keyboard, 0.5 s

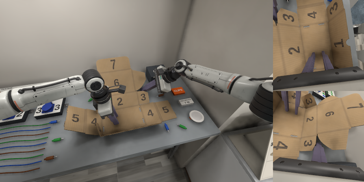R 37 506 498, -64 74 21, -9 -35 93, 0. L -102 529 325, 17 99 4, 22 0 -97, 30. Base. Camera 545, 0 72 70, 100 0 0

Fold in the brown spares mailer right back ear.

R> d23 r1 s92 k1 l6
